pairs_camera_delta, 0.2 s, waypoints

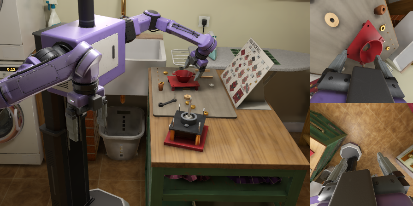R -190 72 984, -4 88 48, -62 35 -70, 94. L 197 -164 1857, -30 63 72, -53 -74 42, 84. Base. Camera 851, 4 -88 -48

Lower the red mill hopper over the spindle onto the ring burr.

R: position x=+0 y=+0 z=+0 | L: position x=+0 y=+3 z=+1 rotation rx=+0.2 ry=+0.1 rz=-0.1 | base forward=+0 left=+0 turn_left=+0.0
